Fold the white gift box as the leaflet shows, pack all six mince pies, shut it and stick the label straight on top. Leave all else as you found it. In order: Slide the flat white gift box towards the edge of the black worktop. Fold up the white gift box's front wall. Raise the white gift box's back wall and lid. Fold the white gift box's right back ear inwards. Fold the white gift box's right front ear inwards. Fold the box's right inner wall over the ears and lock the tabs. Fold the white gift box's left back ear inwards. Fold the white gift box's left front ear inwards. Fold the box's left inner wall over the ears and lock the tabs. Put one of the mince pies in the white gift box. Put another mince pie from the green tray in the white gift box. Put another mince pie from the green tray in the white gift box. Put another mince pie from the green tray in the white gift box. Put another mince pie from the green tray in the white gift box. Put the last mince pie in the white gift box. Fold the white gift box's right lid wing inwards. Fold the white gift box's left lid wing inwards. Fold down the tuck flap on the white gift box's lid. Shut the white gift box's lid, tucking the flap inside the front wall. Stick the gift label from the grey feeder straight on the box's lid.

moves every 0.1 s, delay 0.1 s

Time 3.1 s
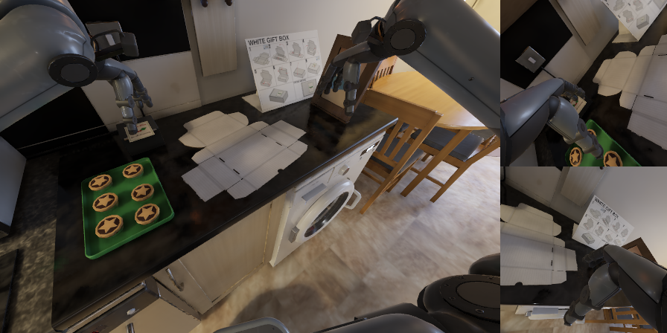C545 R552550359499600500480500598096t517487622i529606624m506607625r482607621e616548283 L436551345500600500520500402096t517513622i529394623m506393625r482393621e381545264 E489545

hold
E510492
E536471
E569444
E598420
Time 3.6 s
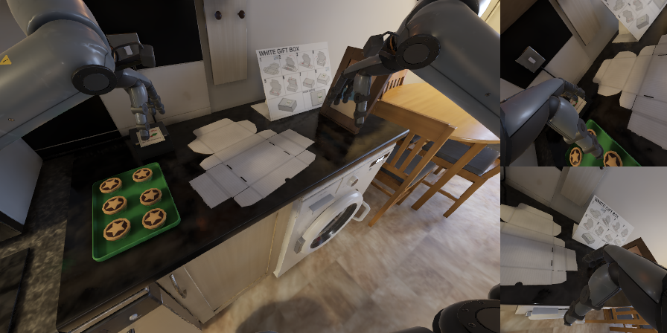C541 R562552354499600500488500599096t517487622i529606624m506607625r482607621e620550273 L445553349500600500512500401096t517513622i529394623m506393625r482393621e384546272 E493541

E612409
E606413
E581433
hold
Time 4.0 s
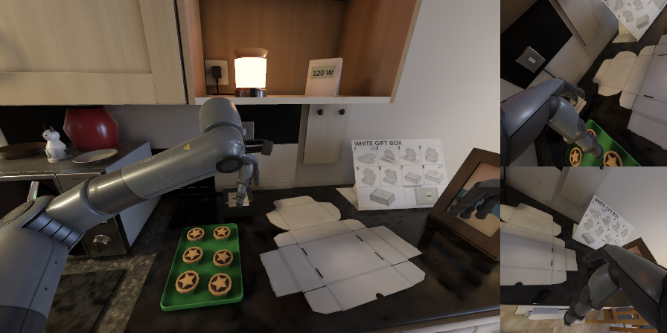C520 R611561311499600500533500594096t517487622i529606624m506607625r482607621e627559213 L504562358500600500467500406096t517513622i529394623m506393625r482393621e416555316 E519520

hold
hold
hold
hold
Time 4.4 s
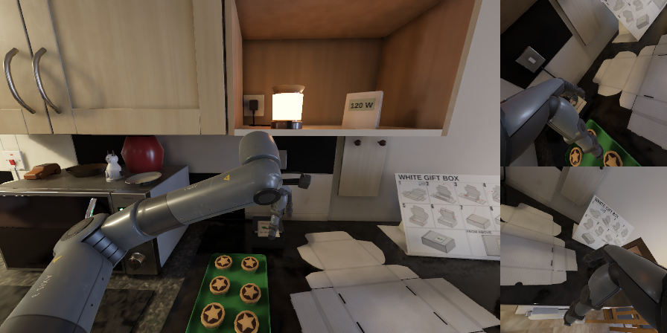C514 R620563298499600500543500590096t517487622i529606624m506607625r482607621e625561199 L519564356500600500456500410096t517513622i529394623m506393625r482393621e426558325 E526514

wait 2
B500500499
B500500495
B500500487
B500500479
R501500499 B500500471
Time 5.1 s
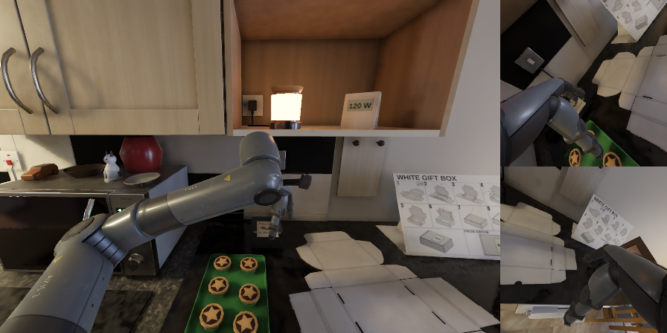C514 R620563298499600500543500590096t517487622i529606624m506607625r482607621e625561198 L519564356501600500456500410096t517513622i529394623m506393625r482393621e427558324 E526514

L502500499 B500500465
R501500499 B500500458
B500500453
B500500447
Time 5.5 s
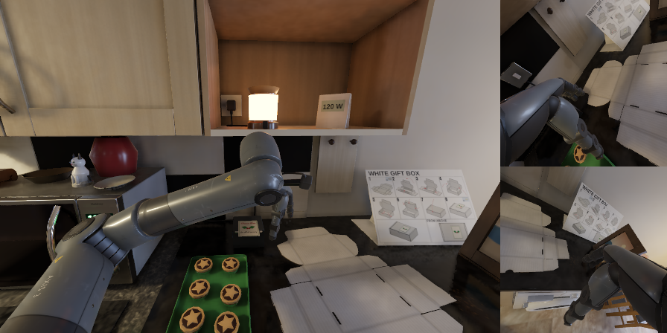C514 R620563298499600500543500590096t517487622i529606623m506607625r482607621e625561198 L519564356500600500456500410096t517513622i529394623m506393625r482393621e427558325 E526514

R500500499 B500500442
B500500436
L501499499 B500500431
R501500499 B500500427
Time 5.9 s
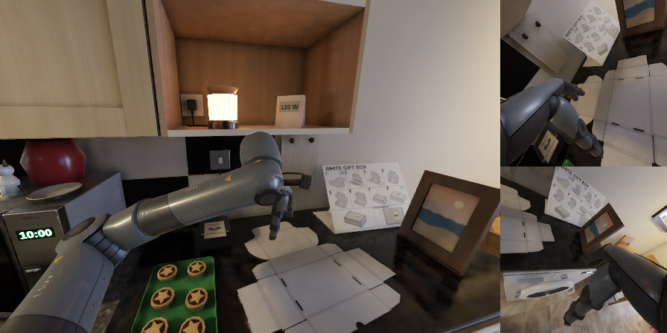C514 R620563298499600500543500590096t517487622i529606623m506607625r482607621e625561198 L519564356500600500456500410096t517513622i529394623m506393625r482393621e427558325 E526514

B500500424
B500500421
L500500500 B500500418
B500500417
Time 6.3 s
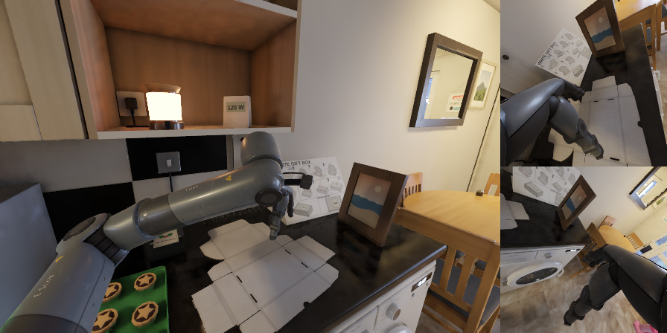C514 R621563298499600500543500590096t517487622i529606624m506607625r482607621e625561198 L519564356500600500456500410096t517513622i529394623m506393625r482393621e427558325 E526514

B500500416
B500500415
B500500415
B500500417
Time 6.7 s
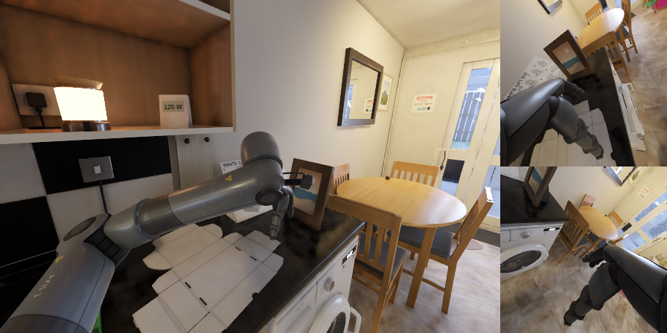C514 R621563298499600500543500590096t517487622i529606624m506607625r482607621e625561198 L519564356500600500456500410096t517513622i529394623m506393625r482393621e427558325 E526514

B500500419
B500500421
B500500424
B500500428
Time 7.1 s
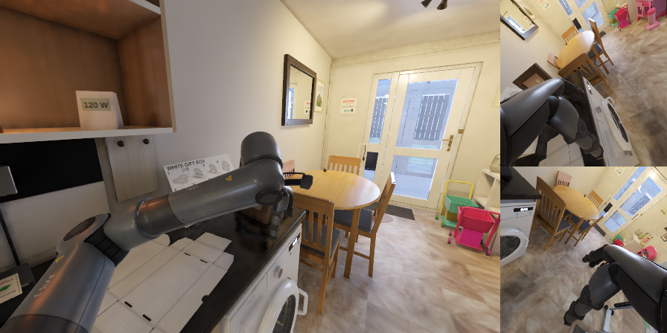C514 R621563298499600500543500590096t517487622i529606623m506607625r482607621e625561198 L519564356500600500456500410096t517513622i529394623m506393625r482393621e427558325 E526514

B500500432
B500500437
B500500442
L499500500 B500500448
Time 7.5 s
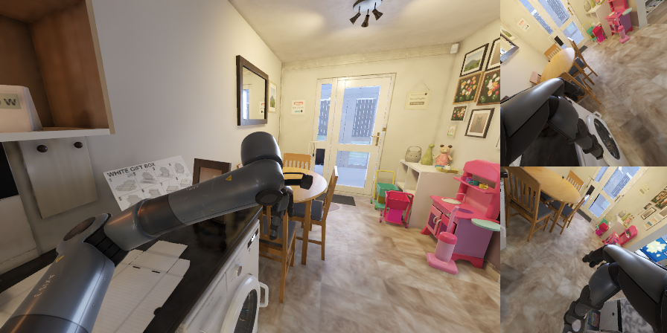C514 R621563298499600500543500590096t517487622i529606624m506607625r482607621e625561198 L519564356500600500456500410096t517513622i529394623m506393625r482393621e427558325 E526514

B500500454
B500500460
R499499501 L499500500 B500500467
L498500500 B500500474
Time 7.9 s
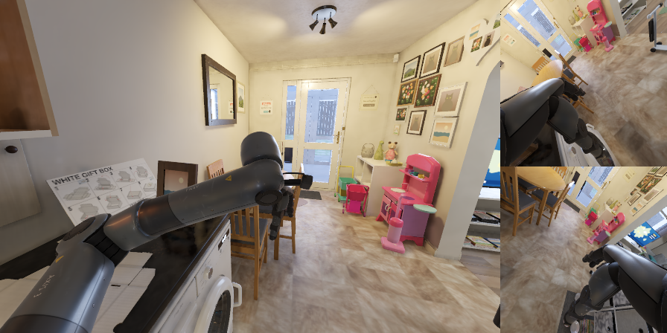C514 R621563298499600500543500590096t517487622i529606623m506607625r482607621e625561198 L519564356500600500456500410096t517513622i529394623m506393625r482393621e427558325 E526514

R499500500 B500500481
R498500500 B500500488
R498500501
B505500500
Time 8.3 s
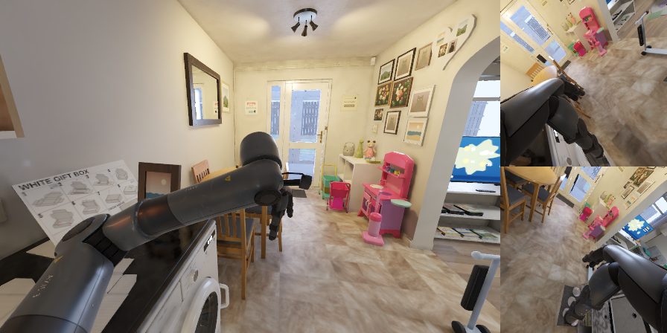C514 R620563298499600500543500590096t517487622i529606623m506607625r482607621e625561198 L519564356500600500456500410096t517513622i529394623m506393625r482393621e426558325 E526514

B515500501
R501500502 L500501502 B526500501
B536500501
L502502504 B545500500
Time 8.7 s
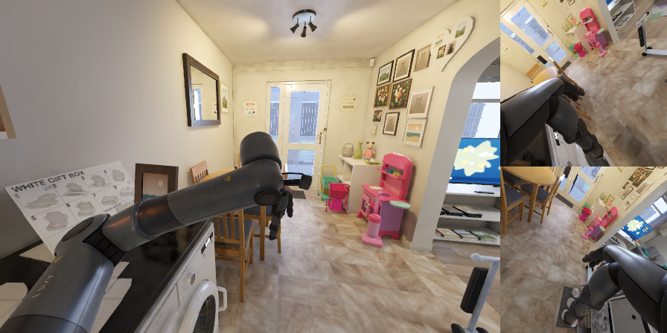C514 R620563298499600501543500590096t517487622i529606624m506607625r482607621e626561201 L519564357501600501456501410096t517513622i529394623m506393625r482393621e428558328 E526514

B553500500
B559500500
B563500500
B565500500
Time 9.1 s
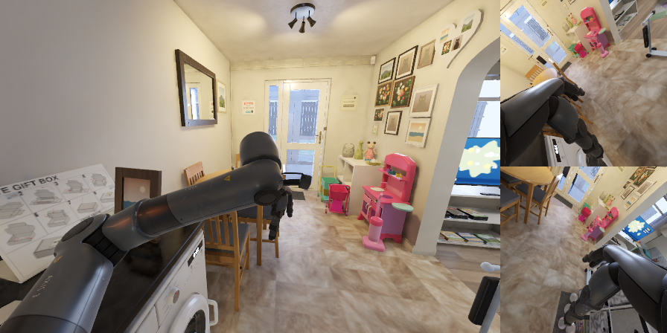C514 R620563298499600500543500590096t517487622i529606624m506607625r482607621e625561199 L519564357500600500456501410096t517513622i529394623m506393625r482393621e427558325 E526514

B567500500
B566500500
B563500500
B558500500
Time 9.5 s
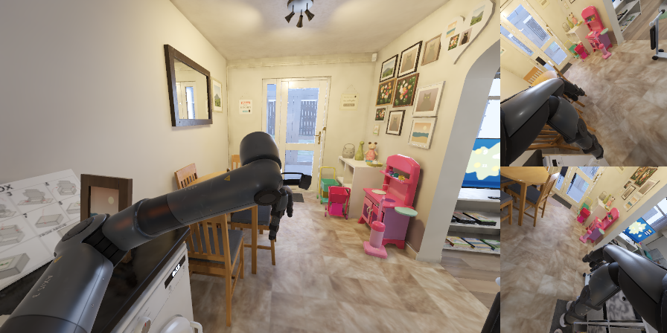C514 R620563298499600500543500590096t517487622i529606623m506607625r482607621e625561198 L519564356500600500456500410096t517513622i529394623m506393625r482393621e426558324 E526514

B552500500
B545500500
B536500500
B526500500
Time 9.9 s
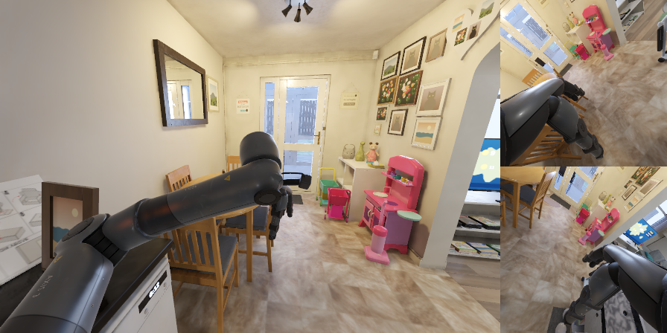C515 R620563298499600500543501590096t517487622i529606624m506607625r482607621e625561198 L519564356500600500456500410096t517513622i529394623m506393625r482393621e426558324 E526514

B515500500
B506500501
B500500504
B499500510
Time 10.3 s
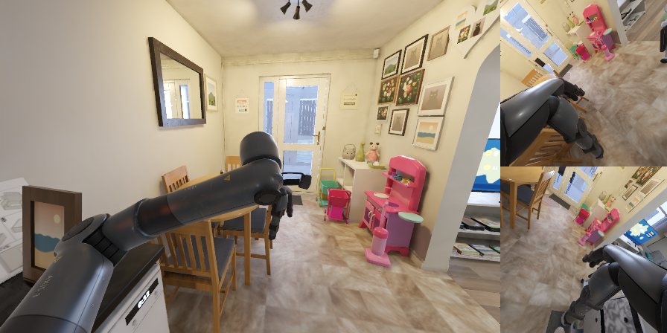C515 R620563298499600500543501590096t517487622i529606623m506607625r482607621e625561198 L519564356500600500456500410096t517513622i529394623m506393625r482393621e426558324 E526514

B500500516
B500500523
L499501502 B500500528
R499500501 B500500534
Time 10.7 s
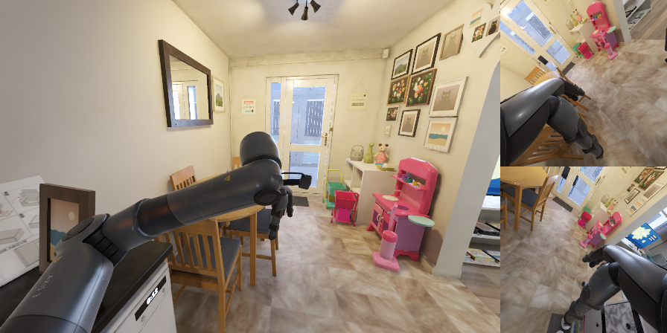C514 R620563298499600500543500590096t517487622i529606623m506607625r482607621e625561198 L519564356500600500456500410096t517513622i529394623m506393625r482393621e426558325 E526514

B500500538
B500500544
B500500548
B500500553
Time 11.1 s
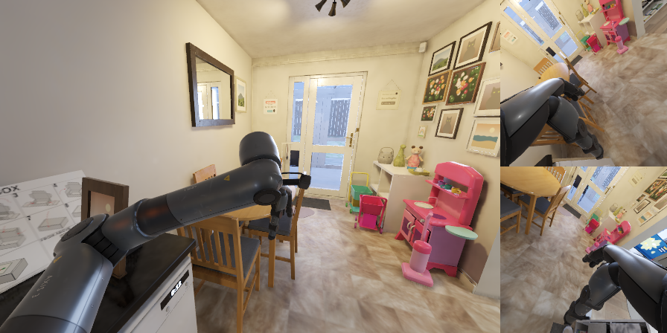C514 R620563299499600500543500590096t517487622i529606623m506607625r482607621e625561199 L519564356500600500456500410096t517513622i529394623m506393625r482393621e426558325 E526514

L499500500 B500500558
R499499500 B500500562
B500500566
R499500500 L499500500 B500500570
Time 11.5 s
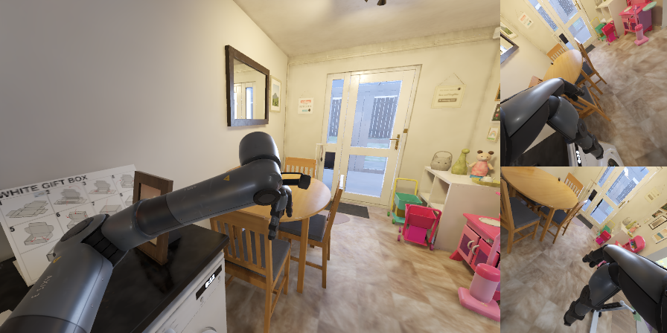C514 R620563299499600500543500590096t517487622i529606623m506607625r482607621e625561199 L519564356500600500456500410096t517513622i529394623m506393625r482393621e426558325 E526514

B500500574
R499500500 B500500577
B500500579
L499500500 B500500581
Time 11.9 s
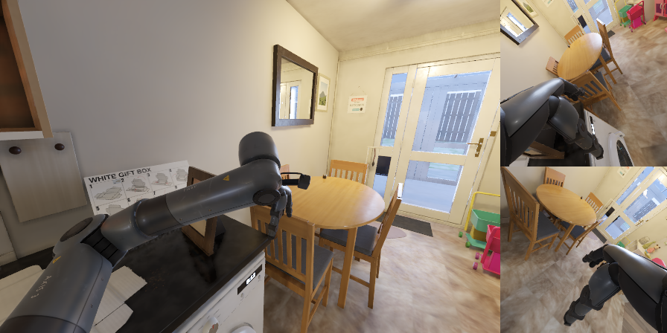C514 R620563299499600500543500590096t517487622i529606623m506607625r482607621e625561199 L518564356500600500456500410096t517513622i529394623m506393625r482393621e426558324 E526514

B500500583
B500500584
B500500585
B500500586
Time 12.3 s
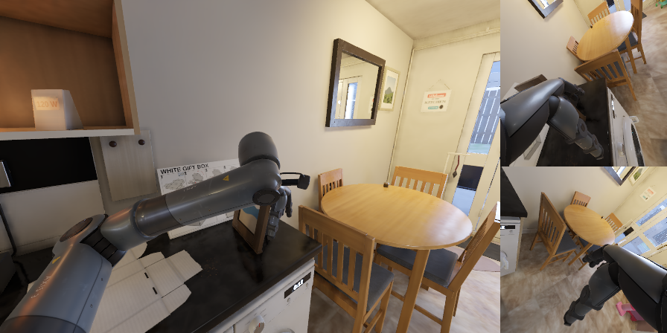C514 R620563299499600500543500590096t517487622i529606623m506607625r482607621e625561199 L518564357500600500456500410096t517513622i529394623m506393625r482393621e426558324 E526514

B500500587
B500500586
B500500585
B500500584
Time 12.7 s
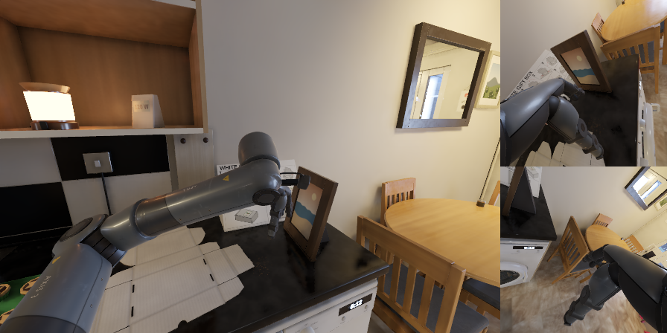C514 R620563299499600500543500590096t517487622i529606623m506607625r482607621e625561199 L518564357500600500456500410096t517513622i529394623m506393625r482393621e426558324 E526514

B500500583
B500500581
B500500578
B500500575
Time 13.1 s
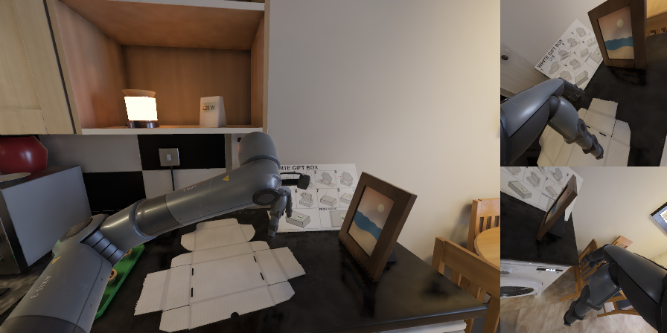C514 R620563299499600500543500590096t517487622i529606623m506607625r482607621e625561199 L518564357500600500456500410096t517513622i529394623m506393625r482393621e426558324 E526514

B500500572
B500500568
B500500564
B500500560
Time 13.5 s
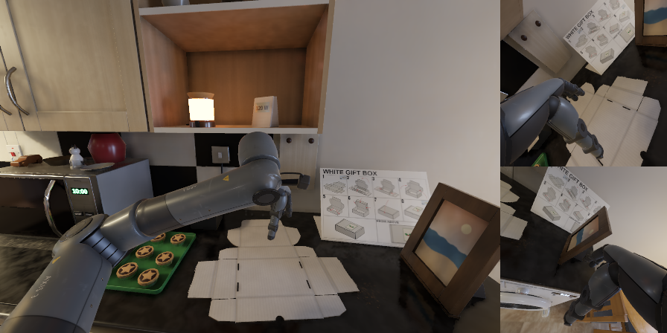C514 R620563299499600500543500590096t517487622i529606623m506607625r482607621e625561199 L518564357500600500456500410096t517513622i529394623m506393625r482393621e426558324 E526514

B500500556
B500500551
L501499499 B500500546
R501500499 B500500541
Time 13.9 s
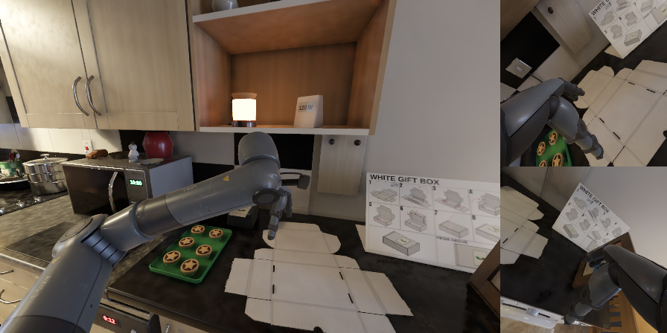C514 R620563299499600500543500590096t517487622i529606623m506607625r482607621e625561199 L518564357500600500456500410096t517513622i529394623m506393625r482393621e426558324 E526514

B500500536
B500500530
R500499499 B500500525
L501500500 B500500519
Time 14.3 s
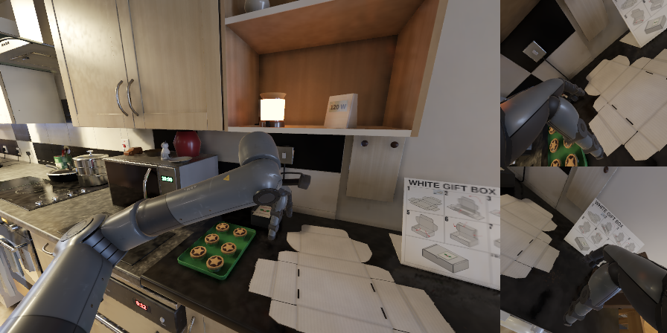C514 R620563299499600500543500590096t517487622i529606623m506607625r482607621e625561199 L519564356500600500456500410096t517513622i529394623m506393625r482393621e426558324 E526514

B500500513
R501500499 B500500506
hold
hold
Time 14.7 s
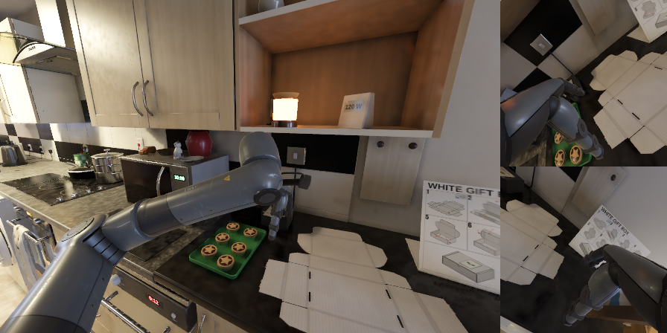C514 R620563298499600500543500590096t517487622i529606623m506607625r482607621e625561199 L519564356500600500456500410096t517513622i529394623m506393625r482393621e426558324 E526514

hold
L500500500
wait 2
R500499500 L500499500
R500495500e500495500 L500495500e500495500
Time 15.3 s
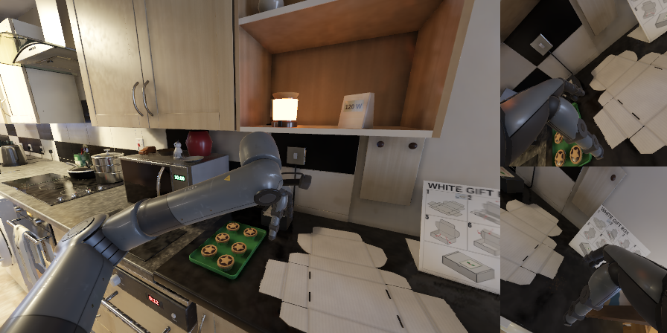C514 R620563298499600500543500590096t517487622i529606623m506607625r482607621e625561199 L519564356500600500456500410096t517513622i529394623m506393625r482393621e426558325 E526514

R500489500e500489500 L500489500e500489500
R500483499e500483500 L500483499e500483500
R499478499e500479500 L499478499e500479500
R499474500e500476502 L499474500e501476500
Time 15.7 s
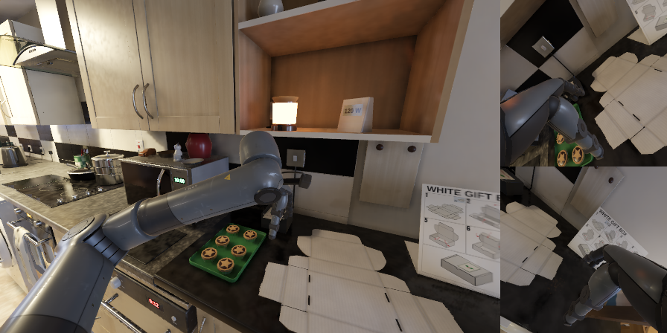C514 R620563298499600500543500590096t517487622i529606623m506607625r482607621e625560199 L519564357500600500456500410096t517513622i529394623m506393625r482393621e427556325 E526514

R500476500e500479502 L500476500e501478501
R500478500e500479501 L500478500e501479500
R500482500e500481500 L500482500e500482500
R500480500e500481500 L500480500e500481500
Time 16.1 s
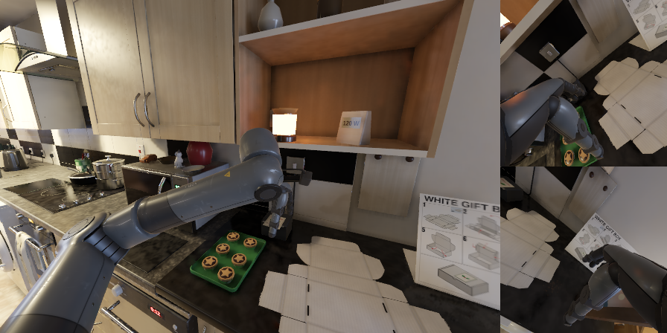C514 R620561298499600500543500590096t517487622i529606623m506607625r482607621e625560199 L519562356500600500456500410096t517513622i529394623m506393625r482393621e427557325 E526514

R500482500e500482500 L500482500e500482500
R500481500e500482500 L500482500e500482500
R500483500e500483500 L500483500e500483500
R500484500e500484500 L500483500e500484500
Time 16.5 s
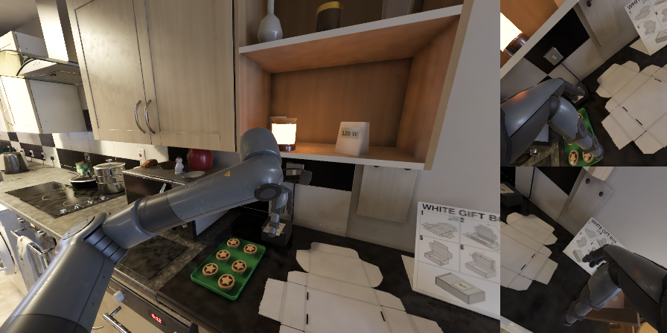C514 R620561298499600500543500590096t517487622i529606623m506607625r482607621e625559199 L519562357500600500456500410096t517513622i529394623m506393625r482393621e427556325 E526514

R500486500e500485500 L500485500e500485500
R500485500e500484500 L500485500e500485500
R500483500e500483500 L500484499e500484500
R499483500e500483500 L500483499e499483500
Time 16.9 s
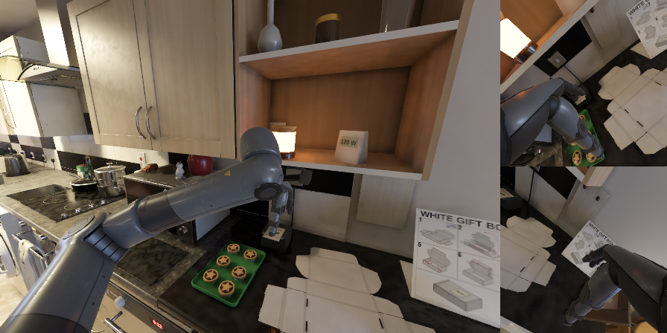C514 R620561298499600500543500590096t517487622i529606623m506607625r482607621e625559199 L519562357500600500456500410096t517513622i529394623m506393625r482393621e427556325 E526514

R499482500e500482500 L500482500e500481500
R500481500e500481500 L500481500e500481500
R500481499e500481500 L499481500e500482500
R500484499e500482498 L500484500e498481500
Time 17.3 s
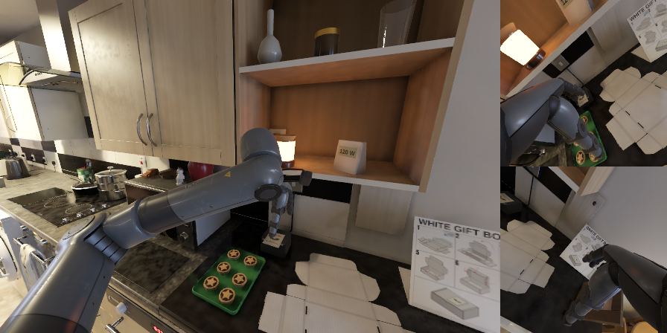C514 R620561298499600500543500590096t517487622i529606623m506607625r482607621e625560199 L519562356500600500456500410096t517513622i529394623m506393625r482393621e427557325 E526514

R500490500e500486497 L500490500e498485499
R500496500
hold
hold
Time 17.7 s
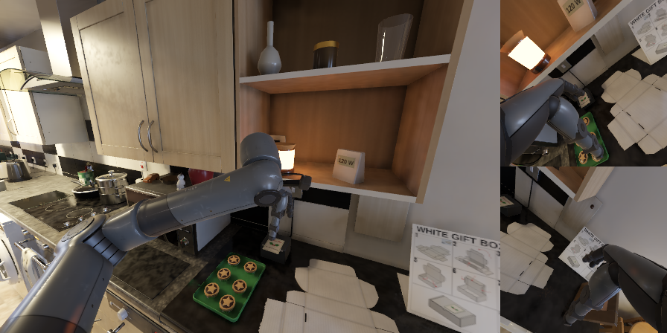C514 R620563298499600500543500590096t517487622i529606623m506607625r482607621e625561199 L519564357500600500456500410096t517513622i529394623m506393625r482393621e426558325 E526514

hold
hold
E499502
E488519
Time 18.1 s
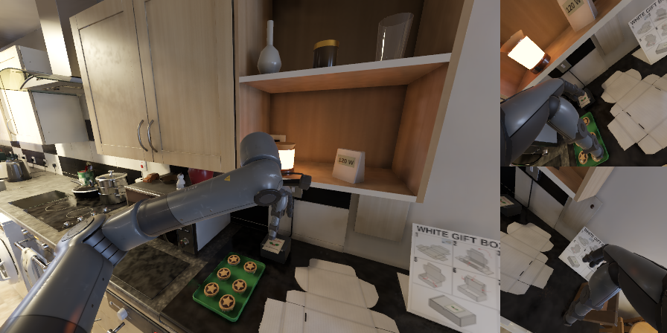C514 R620563298499600500543500590096t517487622i529606623m506607625r482607621e625561199 L519564357500600500456500410096t517513622i529394623m506393625r482393621e426558325 E526514

E469548
E447581
E431606
E426613
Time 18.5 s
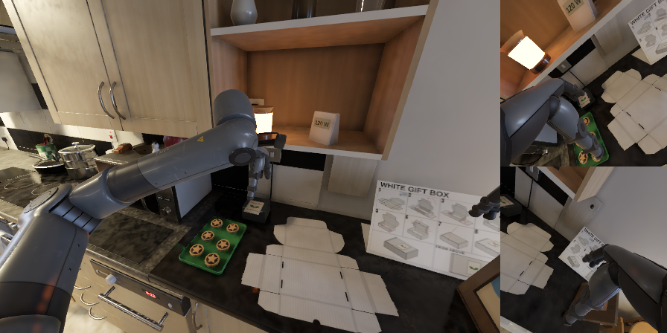C527 R608558315499600500530500595096t517487622i529606623m506607625r482607621e627555217 L500559358500600500470500405096t517513622i529394623m506393625r482393621e413552314 E517527

E434601
E453571
hold
hold
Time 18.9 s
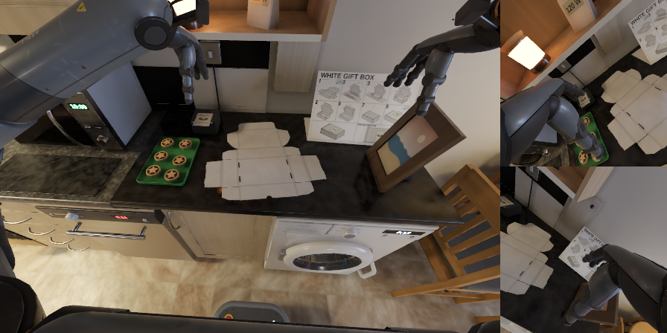C551 R581548345499600500503500600096t517487622i529606623m506607625r482607621e625546256 L465549358500600500496500400096t517513622i529394623m506393625r482393621e393543292 E502550

hold
hold
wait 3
L500500501
L501503504501500500500
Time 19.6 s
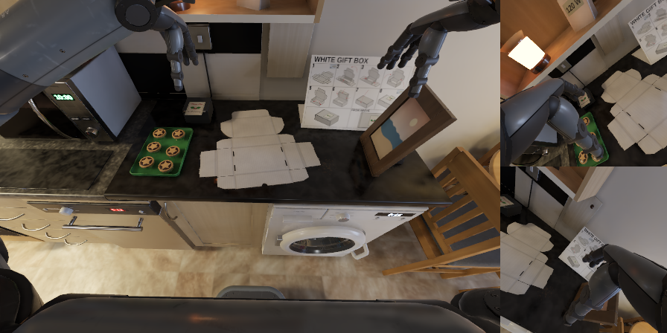C552 R578548347499600500501500600096t517487622i529606623m506607625r482607621e624546259 L462549358500600500498500400096t517513622i529394623m506393625r482393621e391542290 E501552

L502508511502500499500e504512505
Re500501501 L503514518503499499500e507520508
L505521524505499499500e509525509
Re500498499 L506528528506499498500e511533508
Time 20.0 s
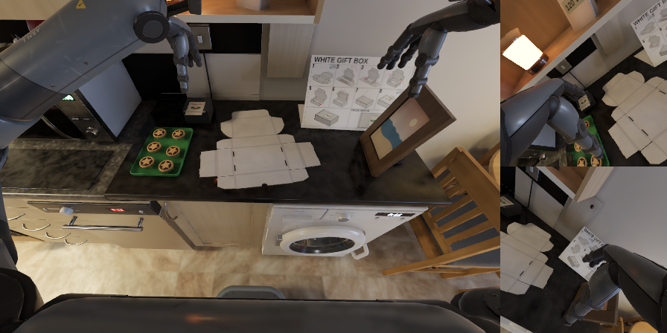C552 R578548347499600500501500600096t517487622i529606623m506607625r482607621e624546259 L463553364501600504499504400096t517513622i529394623m506393625r482393621e393547292 E501552

L506535530507498498500e514542507
L505540530508497499500e517546504
L504547528508496500500e520552500
L504551524509496501500e522554495
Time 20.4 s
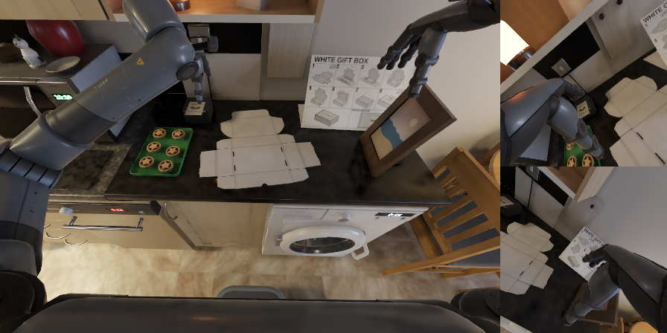C552 R578548347499600500501500600096t517487622i529606623m506607625r482607621e624546259 L465569377503599514503514401096t517513622i529394623m506393625r482393621e399564295 E501552

L504555519508495502500e524555489
L504557512507495504500e526554484
L504556506507495505500e527551479
L504553500506496506500e527547475
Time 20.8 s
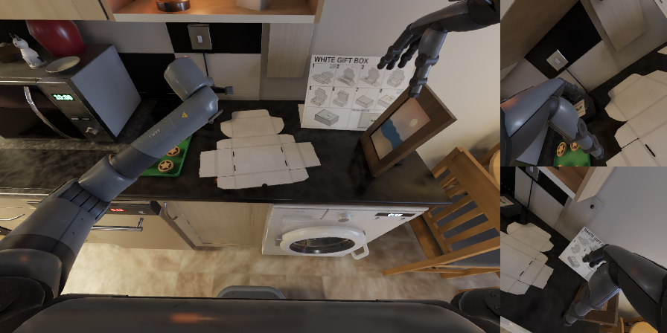C553 R578548347499600500501500600096t517487622i529606623m506607625r482607621e624545258 L467593385498597524509524403096t517513622i529394623m506393625r482393621e410587291 E501552

L504549495505496506500e526540474
L504543492504497506500e524534474
L505536490503498506500e521527476
L504528490502498505500e518520480
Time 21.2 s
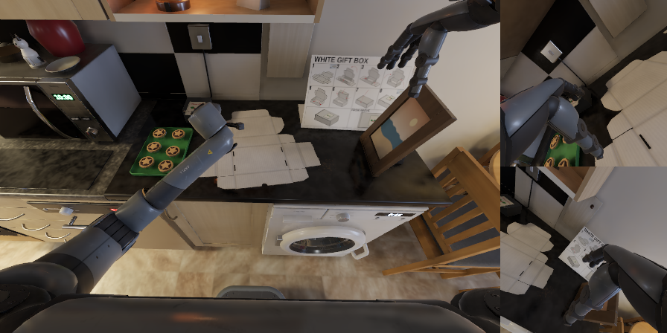C552 R578548347499600500501500600096t517487622i529606623m506607625r482607621e624545259 L468613383488595530512531406096t517513622i529394623m506393625r482393621e421605280 E501552

L503520492502498504500e514514484
L502513495501499503500e509508490
L501506497
hold
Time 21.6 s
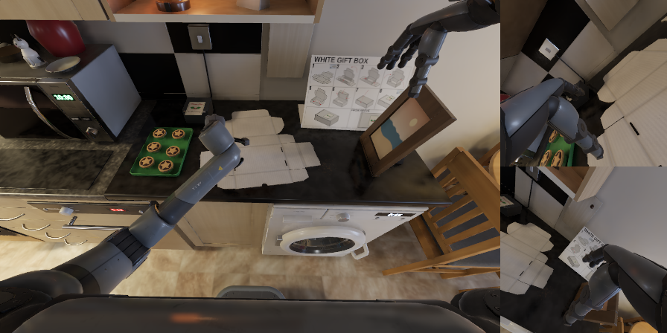C552 R578548347499600500501500600096t517487622i529606623m506607625r482607621e624546259 L469621380482593532512534407096t517513622i529394623m506393625r482393621e427611273 E501552

L500500500
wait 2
R500500501
R501503506501500501500
R503509515503501502500e499513507
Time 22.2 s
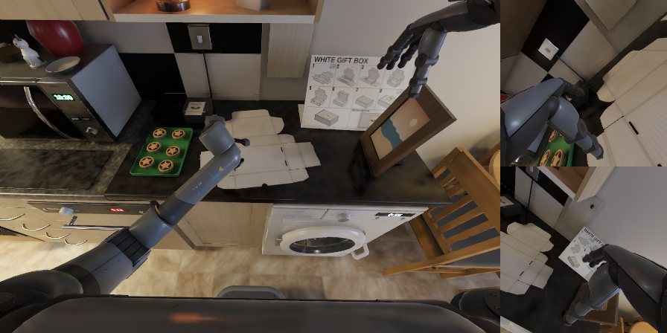C552 R578548347499600500501500600096t517487622i529606623m506607625r482607621e624546259 L469621380482593532512534407096t517513622i529394623m506393625r482393621e428611273 E501552

R504516524504501503500e496522512
R505524532506501503500e494528514
R506533538507502503500e491535515
R504541542507503502500e488541515
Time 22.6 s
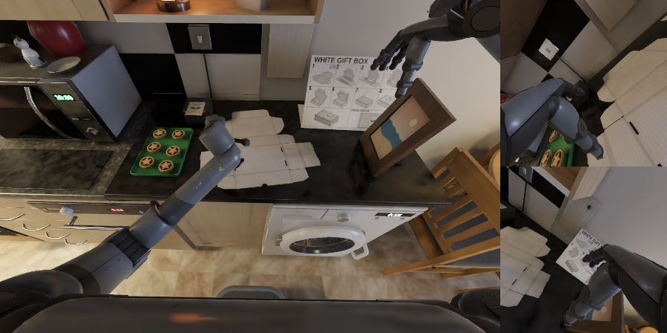C552 R580554357495600506503494600096t517487622i529606623m506607625r482607621e623554263 L469621380482593532512534407096t517513622i529394623m506393625r482393621e428611273 E501552

R500549543508502501500e482545517
R495557541508502499500e478549514
R488562538508501497500e473550511
R481565532508500495500e469550508
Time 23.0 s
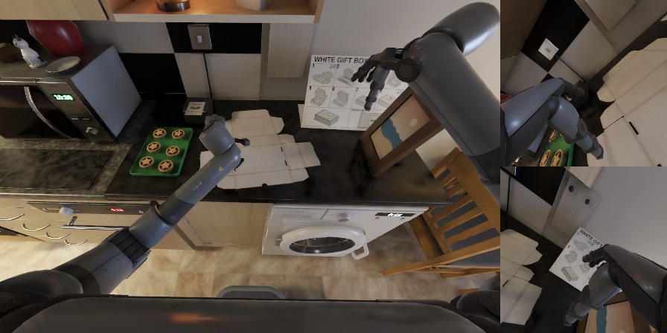C552 R580575376494599516506484599096t517487622i529606623m506607625r482607621e615573270 L469621380482593532512534407096t517513622i529394623m506393625r482393621e428611273 E501552

R473564525508498494500e466548505
R466561519507497493500e464544502
R461554513506496493500e463538500
R459546507506495493500e465532497
